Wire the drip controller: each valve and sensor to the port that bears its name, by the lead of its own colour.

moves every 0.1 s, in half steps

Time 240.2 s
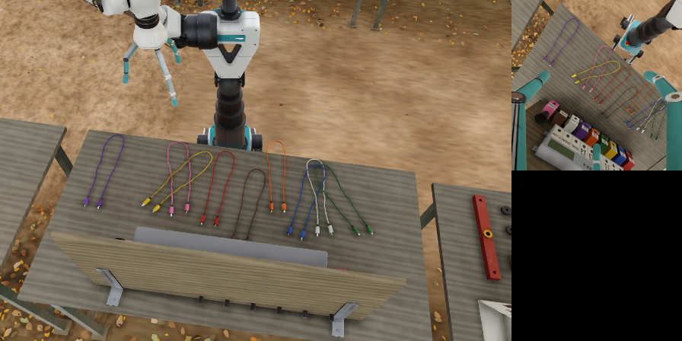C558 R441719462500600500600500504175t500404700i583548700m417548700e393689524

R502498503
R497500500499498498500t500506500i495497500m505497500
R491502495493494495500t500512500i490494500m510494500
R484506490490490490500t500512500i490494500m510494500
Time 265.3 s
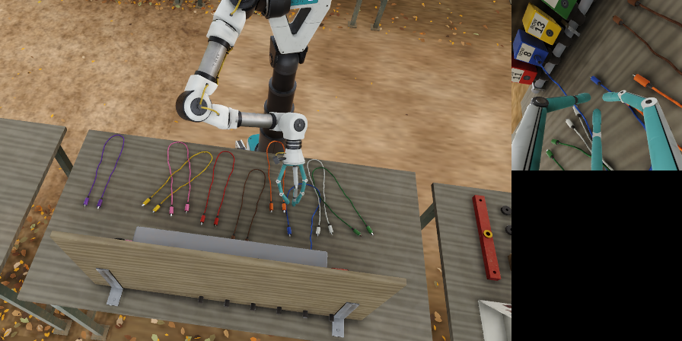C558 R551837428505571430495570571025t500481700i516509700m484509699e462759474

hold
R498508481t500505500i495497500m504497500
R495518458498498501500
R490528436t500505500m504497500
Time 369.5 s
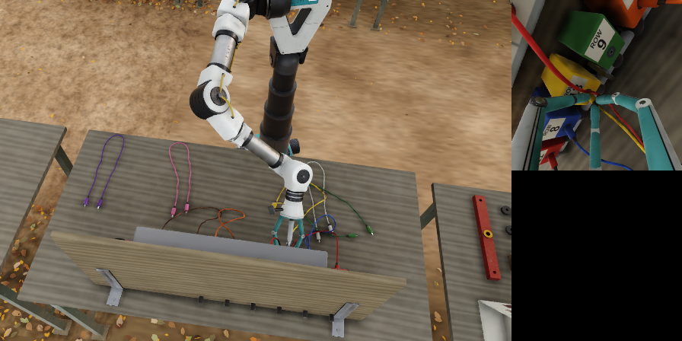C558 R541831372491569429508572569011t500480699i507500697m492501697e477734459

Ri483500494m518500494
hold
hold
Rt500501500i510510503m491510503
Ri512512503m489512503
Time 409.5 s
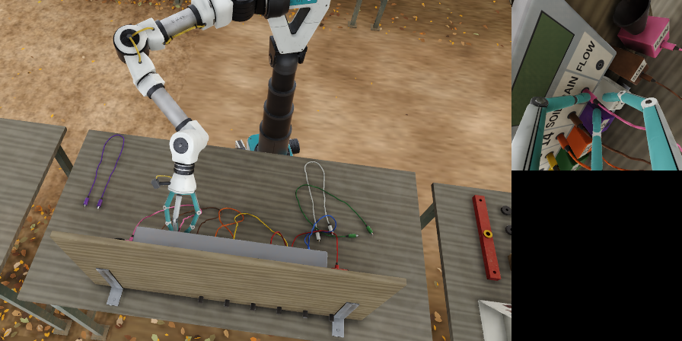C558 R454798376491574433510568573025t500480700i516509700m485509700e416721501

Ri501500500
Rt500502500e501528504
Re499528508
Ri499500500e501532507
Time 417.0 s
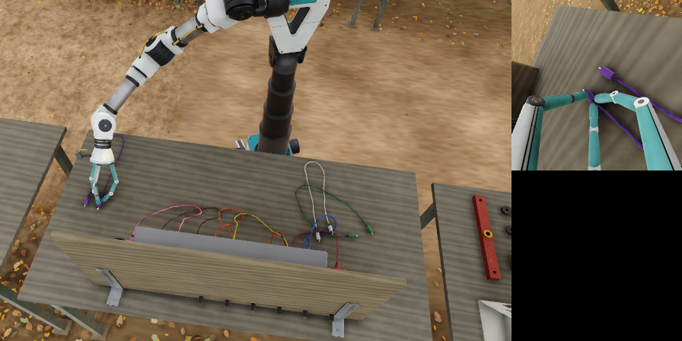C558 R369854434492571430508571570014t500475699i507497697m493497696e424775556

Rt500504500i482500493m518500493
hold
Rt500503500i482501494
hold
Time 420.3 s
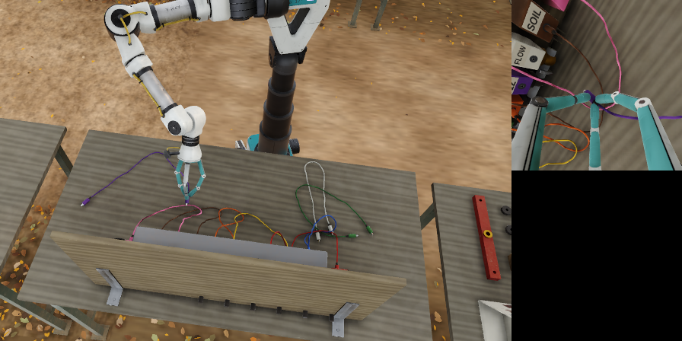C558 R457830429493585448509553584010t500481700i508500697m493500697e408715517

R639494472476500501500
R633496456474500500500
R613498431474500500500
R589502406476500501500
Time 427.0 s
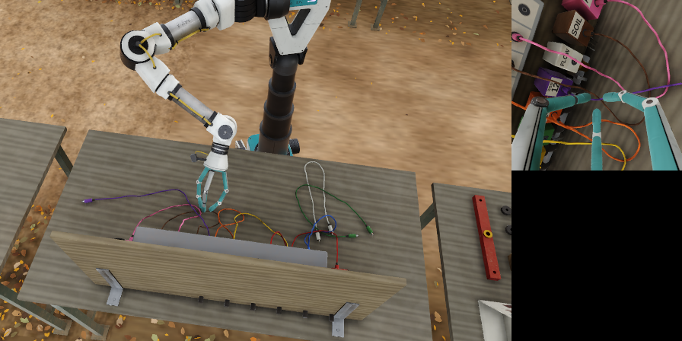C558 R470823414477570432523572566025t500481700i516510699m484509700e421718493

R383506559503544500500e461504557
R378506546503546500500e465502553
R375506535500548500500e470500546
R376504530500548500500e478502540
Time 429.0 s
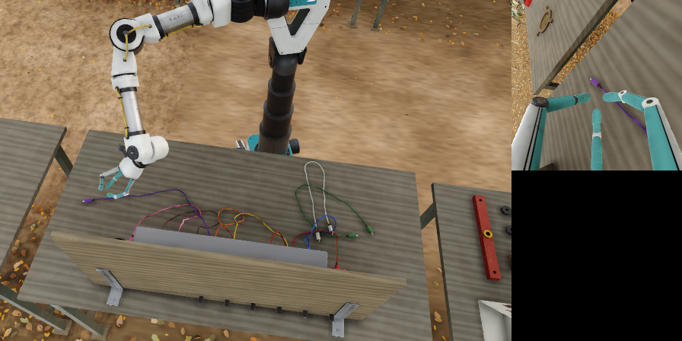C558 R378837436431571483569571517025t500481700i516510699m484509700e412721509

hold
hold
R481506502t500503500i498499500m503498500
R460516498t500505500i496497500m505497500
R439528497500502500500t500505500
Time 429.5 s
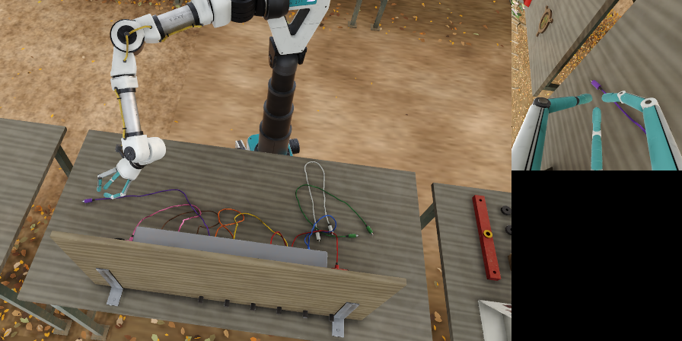C558 R374839435431571483569571517018t500485700i514508699m487507700e412721509

R432536495500504500500i496498500
R438542496t500509497i489494496m511493496
R451546496t500501500i499499500m501500500
R468548498
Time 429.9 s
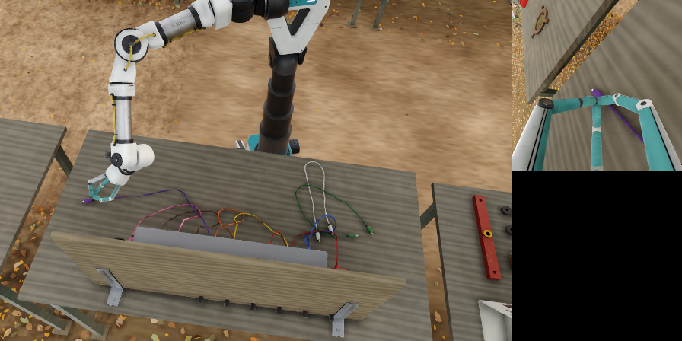C558 R364847434431571484569571516005t500490699i508504698m493504698e415725504

R482544499m495503502
R490534500
R494524502t500499500
hold
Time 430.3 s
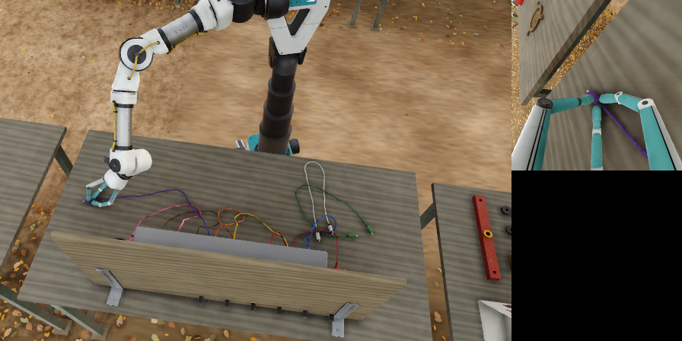C558 R362853434431571484569571516011t500487700i511505699m490505699e418729500

R501504504
Ri500502501
Rm499503501
hold
Rt500501500i501503501
Rt500488500i479490490m521490490
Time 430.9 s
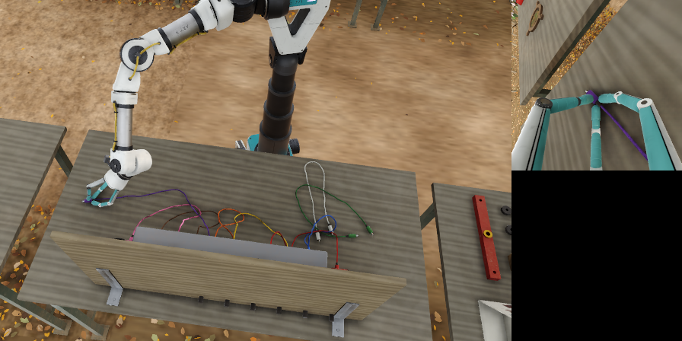C558 R362854434431571484569571516011t500487700i510504699m490504699e418730499

Rt500486499i478490490
Rt500486499m519491491
Rt500499500i482498493m518499493
Rt500505501
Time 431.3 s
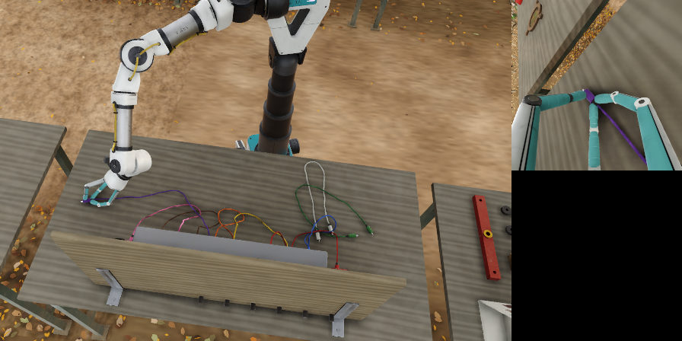C558 R362854434431571484569571516015t500474699i507499697m492499697e418730499

Rt500507501
hold
hold
hold
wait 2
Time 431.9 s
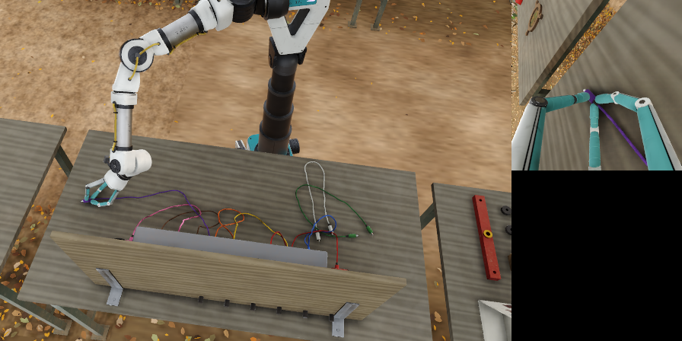C558 R362854434431571484569571516011t500479700i507499697m492499697e418730499

R505478509
R510458515
R519432521
R531416524500496500500
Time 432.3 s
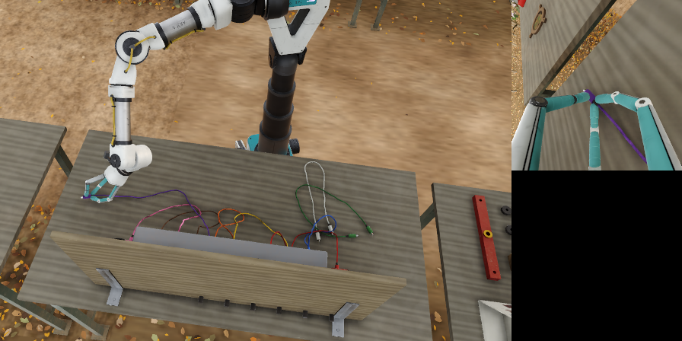C558 R363847436431571484569571516011t500479700i507500697m492499697e415726504

R553404522500492500500
R574398516500486500500
R593400508500482500500
R604406499498478501500
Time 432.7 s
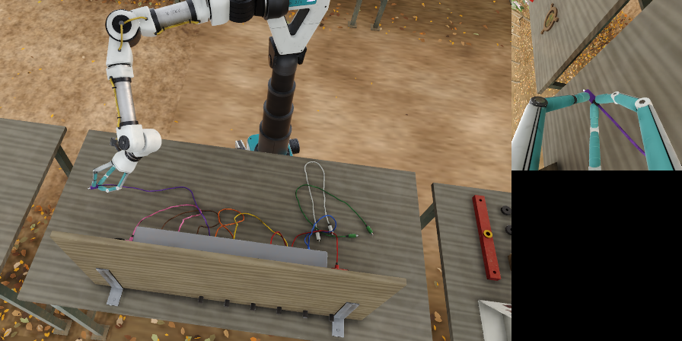C558 R376831437433571478568570522011t500479700i507500697m492499697e408720517

R612414493500476503500
R617422489501474502500
R620428487501474502500
R620432484500472500500
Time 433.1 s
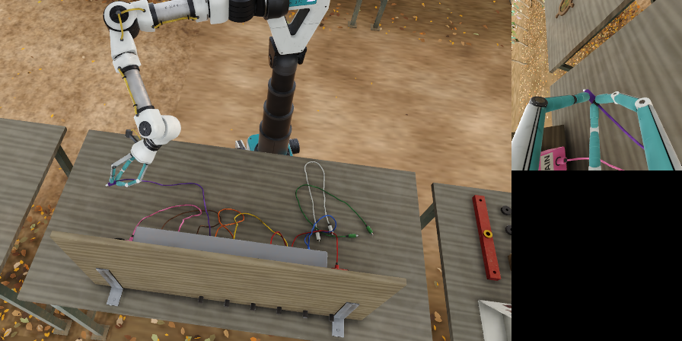C558 R395818434437571469563571532011t500479700i507500697m492499697e406718524

R620436481500470500500
R622438480500468500500
R622444477500468500500
R624448473500466500500
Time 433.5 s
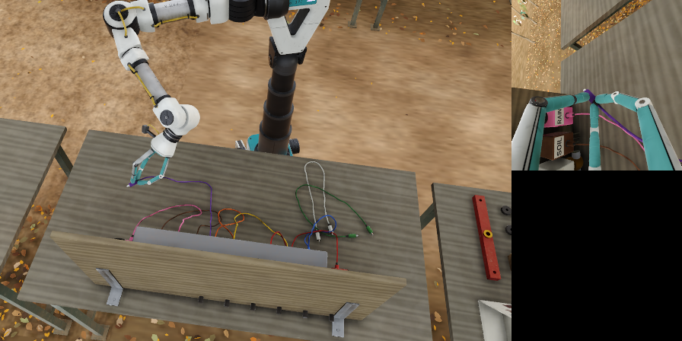C558 R416808429444571457556571543011t500479700i507500697m493499697e406717523

R625454468500466500500
R625460465498466501500
R625466462498466501500
R626472459500464500500
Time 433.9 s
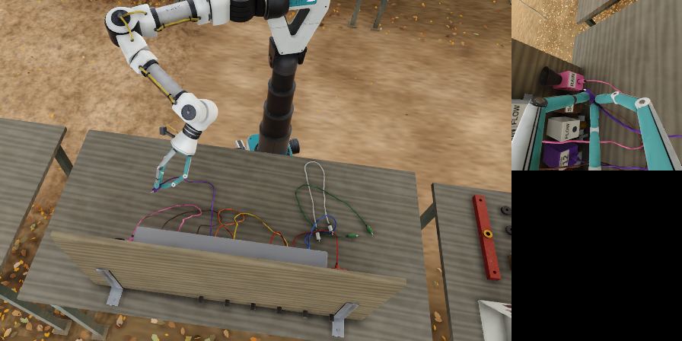C558 R438802422453570447546571553011t500479700i507500697m493499697e409717516

R625478455500464500500
R625482452499466498500
R624484450499466498500e537482427
R626484449499466498500e541474427
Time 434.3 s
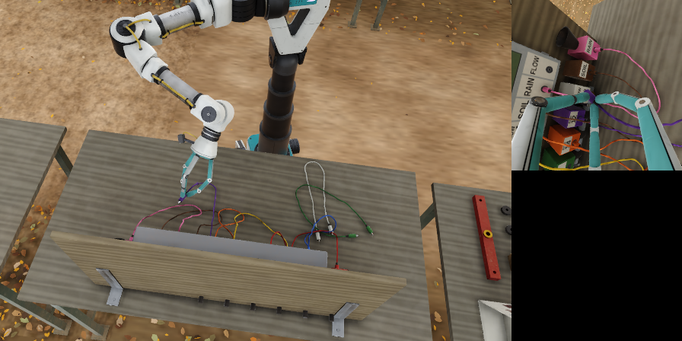C558 R460800413465571438534571562011t500479700i507500697m493499697e414717504

R624482448500466500500e544476427
R623486449500468500500
R623486449500470500500
R624486448499472498500
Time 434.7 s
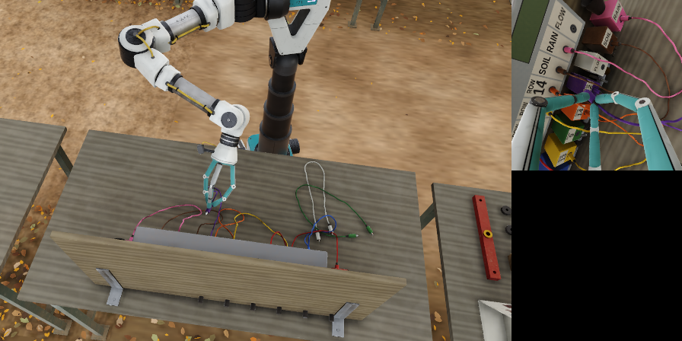C558 R481797403477571433522571567011t500479700i507500697m493499697e423714491

R623486446499474498500
R621488440499474498500e565492434
R613492433500476500500
R605494427500480500500
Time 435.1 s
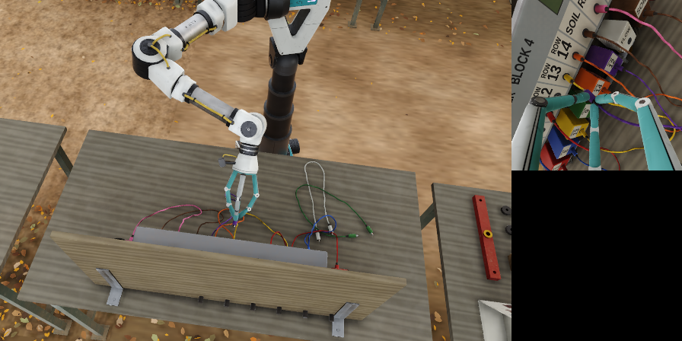C558 R502796391487571430513571569011t500479700i507500697m493499697e434712479

R586498422500484500500
R564502426499488498500
R538504435
R519506449
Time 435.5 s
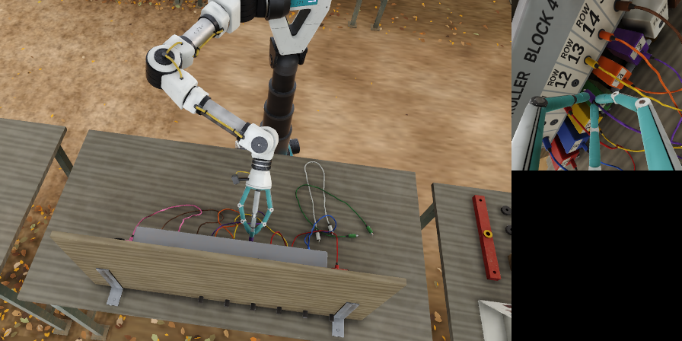C558 R512797378491571430509571570011t500479700i507500697m493499697e445713471

R506502469
hold
R502498499
hold
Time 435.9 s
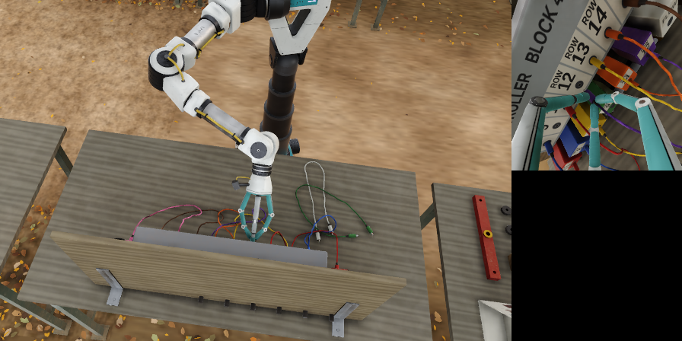C558 R512797375492570429509571570011t500479700i507500697m493499697e446714469

hold
hold
hold
hold
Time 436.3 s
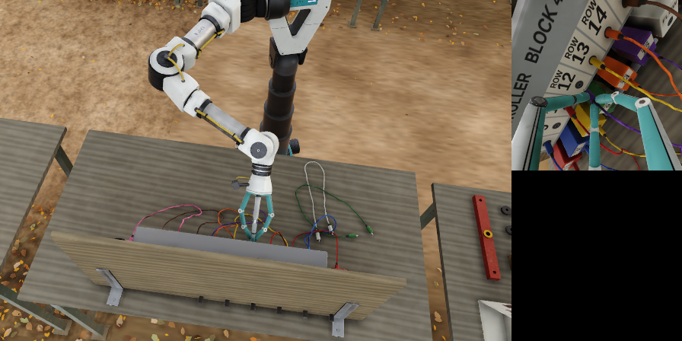C558 R512797375492570429509571570011t500479700i507500697m493499697e446714469

hold
hold
R501496494501500502500e505494496
R500496487
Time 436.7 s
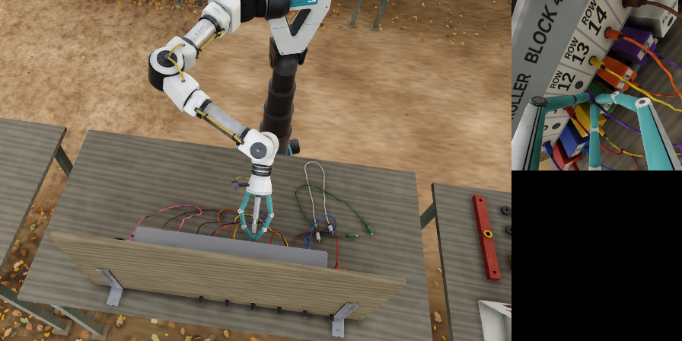C558 R512797375492571430508571570011t500479700i507500697m493499697e447714469

R499496480
R498498478
R498496481
R499494483
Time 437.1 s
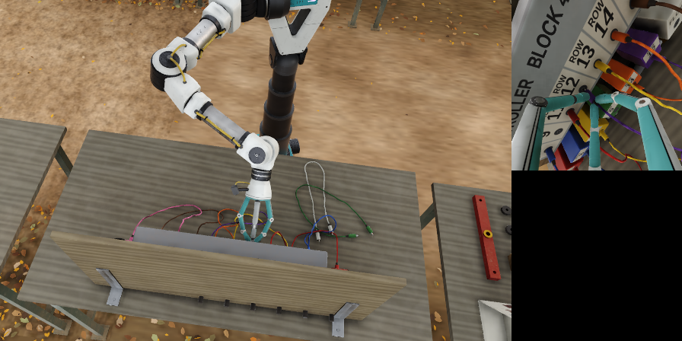C558 R512797371491571430508571570011t500479700i507500697m493499697e448714468

R499494483
R498492481
R497490477
R496488472
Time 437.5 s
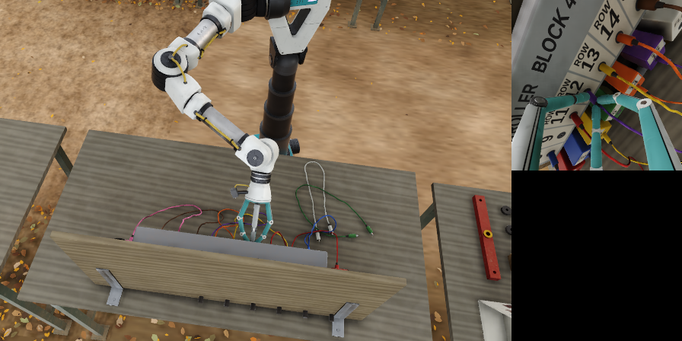C558 R511797368491571430508570571012t500479700i508504697m493504697e449714468

R495488471
R495490468
R494490469
R492488468
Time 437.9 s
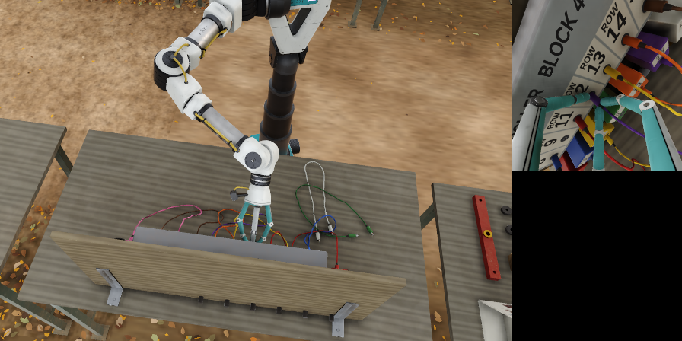C558 R511796366492572431508570571018t500479700i507510697m492510698e450714467

hold
hold
R496500485
R498504494
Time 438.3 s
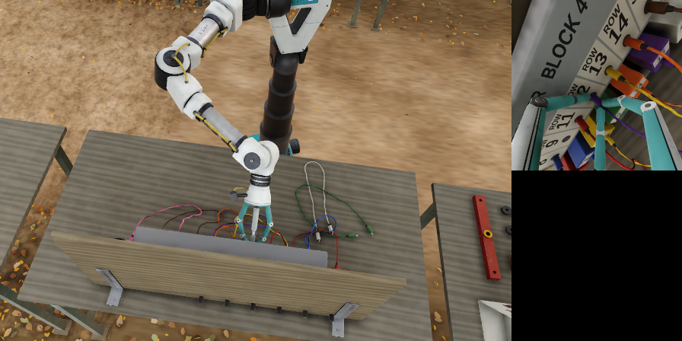C558 R511795366492572431508570571020t500480700i507512697m492512698e451714467

R500508503
R502508512
R502508516e494498502
R503506520
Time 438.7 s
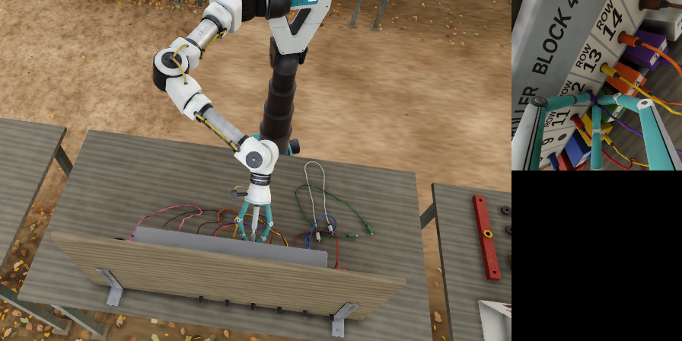C558 R511797368492571430508570571012t500480700i507503697m492503697e450714468

hold
R503500513500500500500
Ri483498494m519498494
Rt500501500i483499494m518499494
Rt500502499
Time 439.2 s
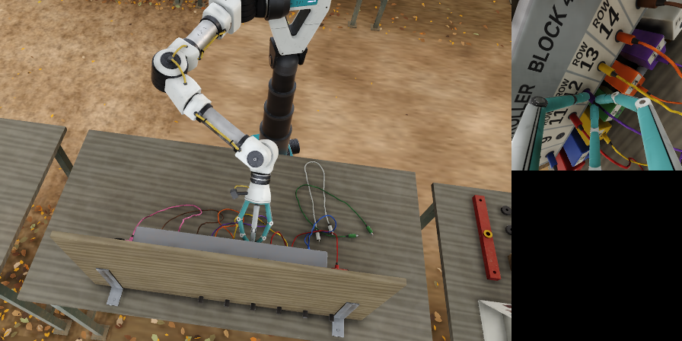C558 R511798368492571430508571570011t500479700i507500697m492500697e449714468

Rt500503499
Ri511511504m490511503
Rt500502500i513513504m488513503
Ri514514503m487514503
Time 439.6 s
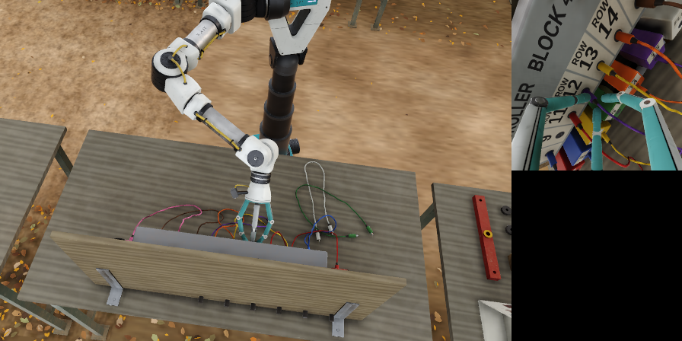C558 R511798369492571430508570570025t500481699i516510700m484510699e449713468

Ri505504501m495504501
R503494508i498498499m501498500
R505488519t500501500m503496499
R507478538
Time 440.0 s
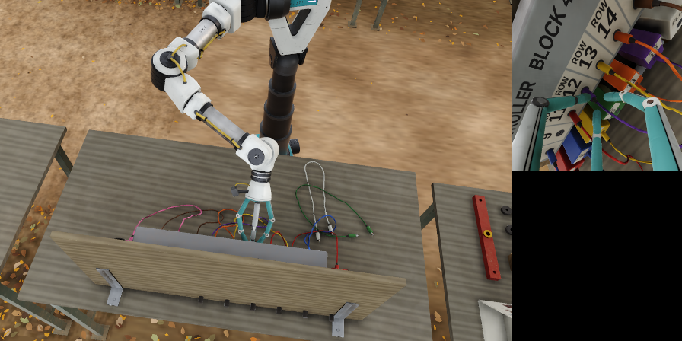C558 R512797371492571430508570571026t500482699i517510699m483510699e449713468

R511468563i499499500m502499500
R515466587t500499500
R520468612500496500500e463486524
R523478629500492500500e463484527
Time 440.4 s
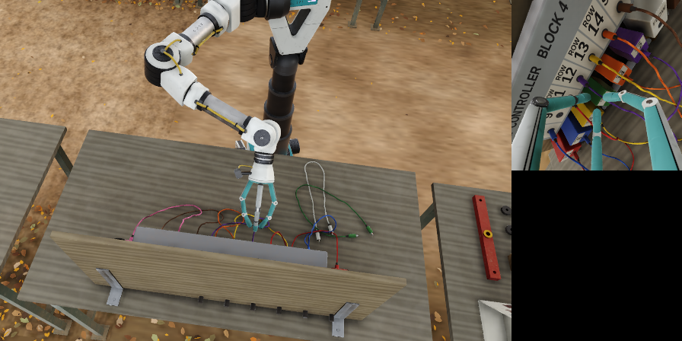C558 R514792385493571430508571570025t500481699i516510700m484510700e444711471

R526486635500490500500e461488528
R531500639501488502500
R538508635501486502500
R552518630501484502500
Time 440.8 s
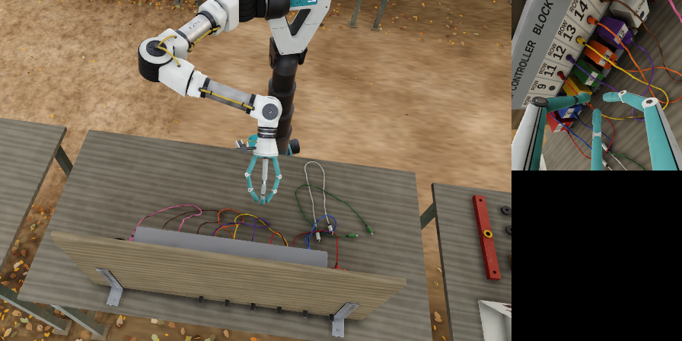C558 R520792408498571429502571571025t500481699i516510700m484510700e440710474

R567526617500482500500e522516483
R588532601500482500500e548520464
R603538582500482500500e572524453
R616544563503480500500e587530449
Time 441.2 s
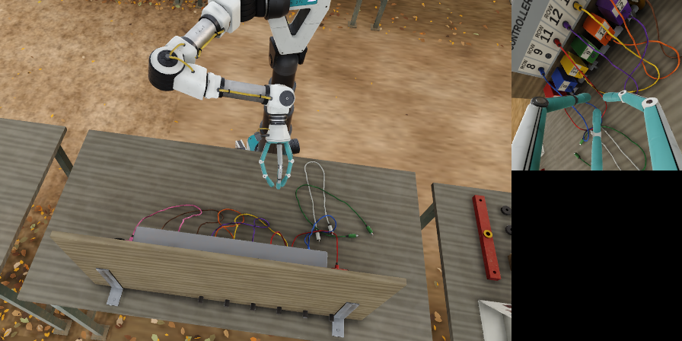C558 R535798424506571429494571570025t500481699i516510700m484510700e447714469

R623546546501480502500e594534448
R626546533500480500500e599536455
R628546523500480500500e601536461
R630548519500478500500e600540469
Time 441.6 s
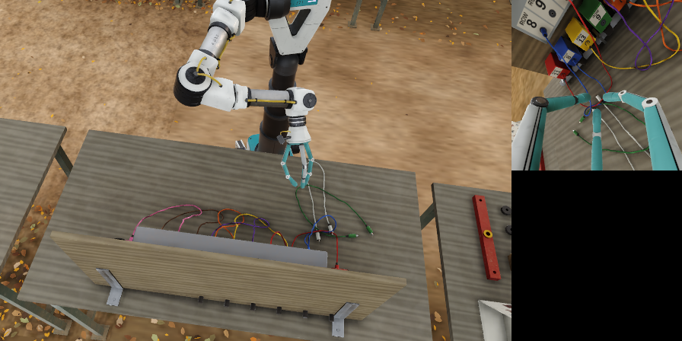C558 R557806429513571431486570570025t500481699i516510700m484510700e465719460

R630548517500478500500e600536475
R632546515499478498500e598540481
R631546514499480498500e597540487
R631546514502480499500e596538493
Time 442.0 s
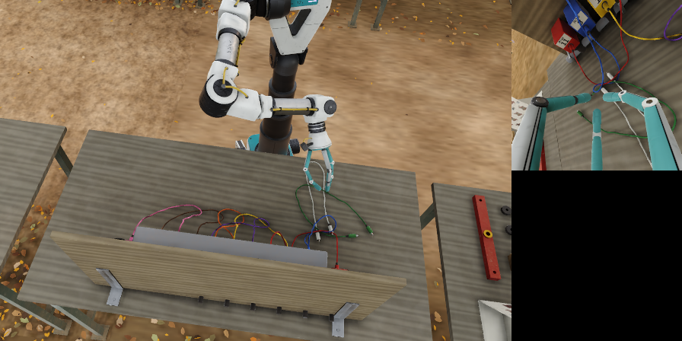C558 R580815431522571433478571567025t500481699i516510700m484510700e484726456

R629548515502482499500e597536497
R630550512500482500500
R628554511499484498500
R623558504499484498500
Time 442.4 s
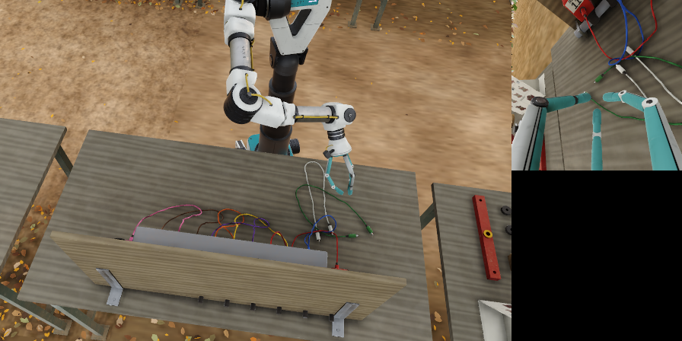C558 R602824433528571436471570565025t500481699i516510700m484510700e502733456

R616562498499486498500e587546520
R597564490500488500500e576542522
R573560483e559536520
R545548482e535530515
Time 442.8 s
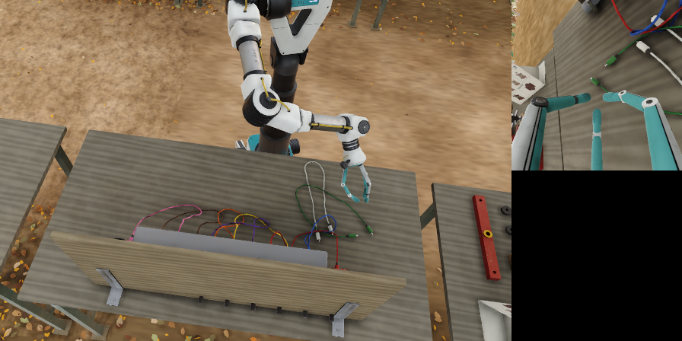C558 R618835431532571437467570563025t500481699i516510700m484510700e516741460

Re517518509
R508508497
hold
hold
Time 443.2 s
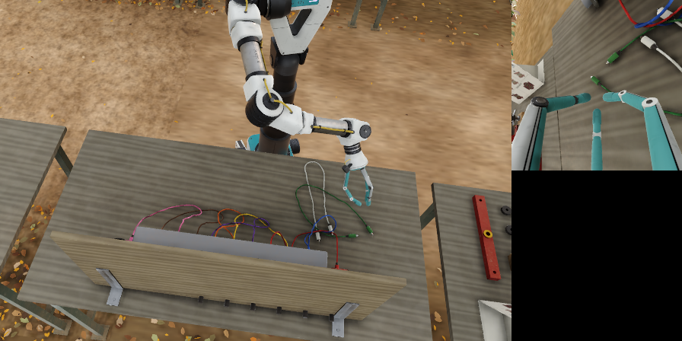C558 R620837429532571437467570563025t500481699i516510700m484510700e518743461

R508508481t500503500i498498500m503498500
R513518459t500505500i496497500m505497500
R520530438499502498500t500505500i496497500
R522536431t500504499i494497498m506496498
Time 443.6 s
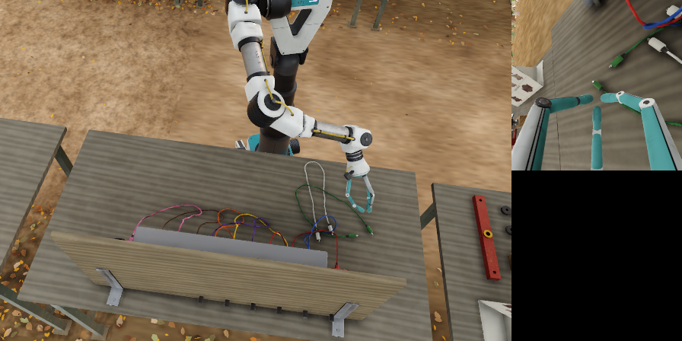C558 R622841422532571437468570563015t500486699i513507700m489507700e520744462

R520544438499502498500t500516494i479488491m521488491
R517550451t500501500i499500500m499500500e531526519
R514552469t500497502
R509546480m493504503
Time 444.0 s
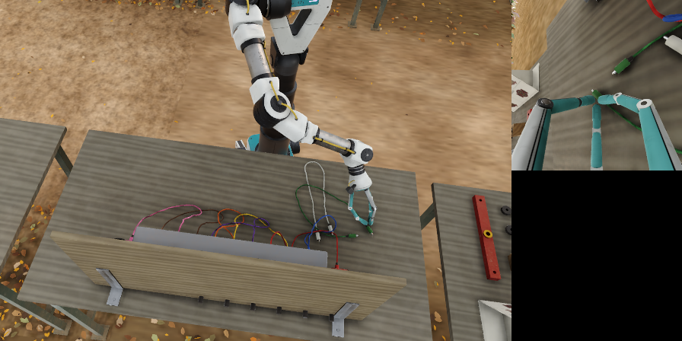C558 R624849414532571437468571563010t500489699i509505699m490505699e525749465

R507538492
R503526495
R503514500
R501506502
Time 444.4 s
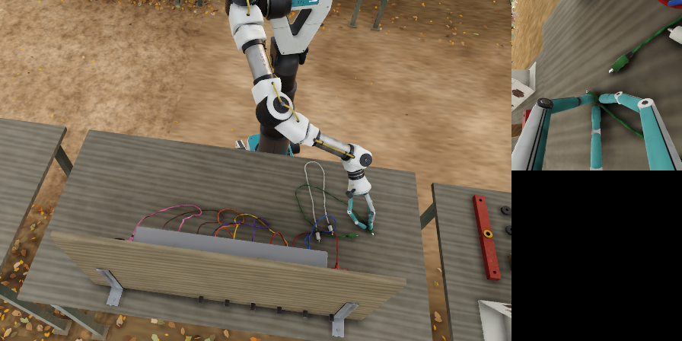C558 R625853413532571437468571563012t500487700i511505699m489505699e527752467

hold
hold
Rt500489500i487494495m513494495
Rt500486499i477489489m522490490
Rt500487499i479490490m520491491
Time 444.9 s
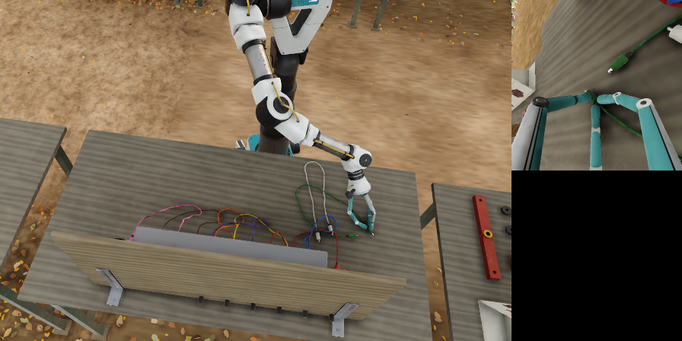C558 R625854413532571437468571563012t500478700i508501697m492501698e527753467

Rt500497500i481495492m518496492
Rt500503500i482499493m518500493
Rt500505501
hold
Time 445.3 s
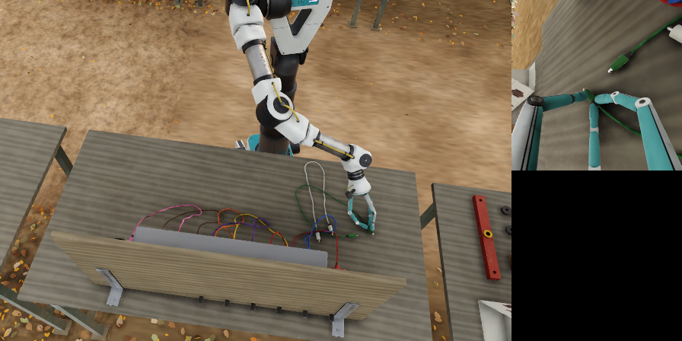C558 R625854413532571437468571563013t500477699i507499696m492499697e527753467

hold
hold
hold
R498478504
R494458505
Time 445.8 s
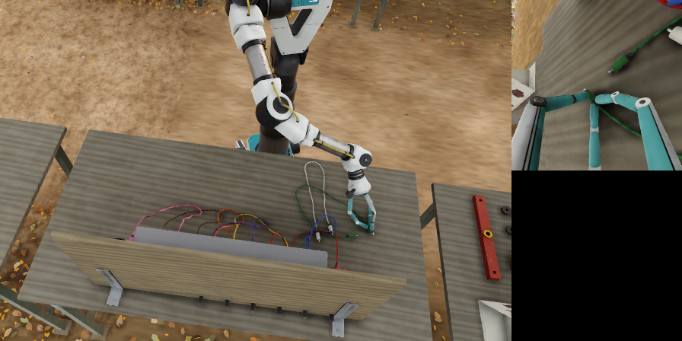C558 R625853413532571437468571563012t500478700i507500696m492499697e527752467

R481436508500502500500
R463424511e453450466
R434422514500506500500
R407428518500510500500
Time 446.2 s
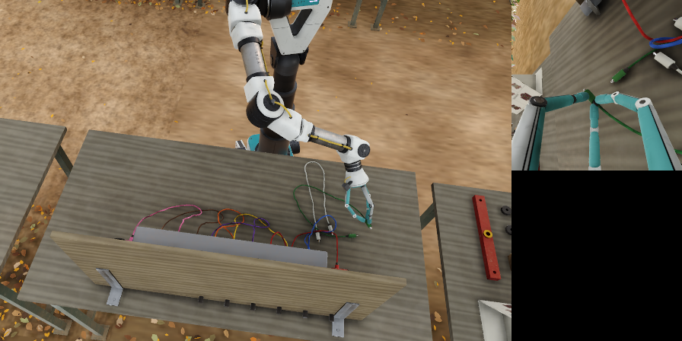C558 R617841414531571436470571564012t500478700i507500696m492499697e519745462

R385444519500514500500
R375456520500516500500e397470479
R370470519500518500500e402472486
R368480520500520500500
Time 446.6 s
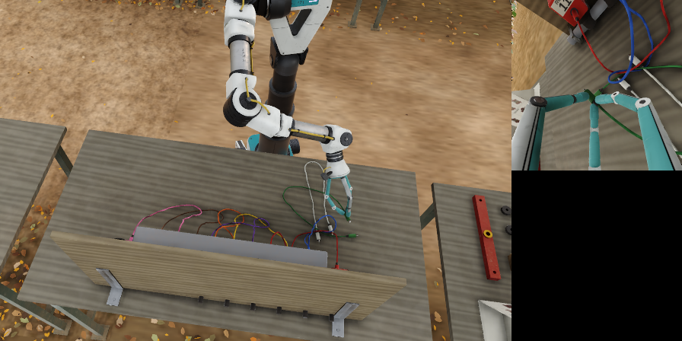C558 R595834417525570434476571566012t500478700i507500696m492499697e501739458

R368486520500520503500
R370486519500522503500
R370488519500522503500e407488508
R370488519500524500500e407488512
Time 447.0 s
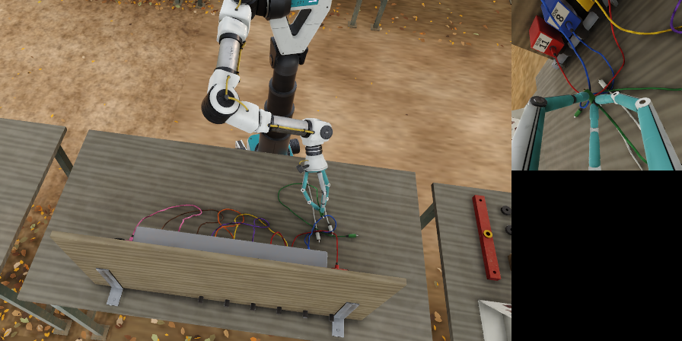C558 R572832420516571431484571569012t500478700i507500696m492499697e485737458

R368488517500524500500e406486516
R368488517500524500500e404486520
R367488509498524501500e405484524
R369488496498522501500e406480529
